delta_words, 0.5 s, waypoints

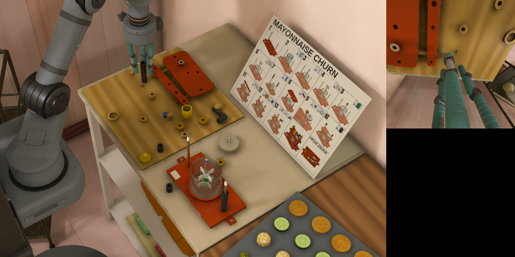R -157 1369 1392, 0 100 0, -7 0 -100, 36. Base. Camera 2265, 0 77 64, 100 0 0

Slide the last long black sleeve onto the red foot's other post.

R left 1 tipaway 0 close 23
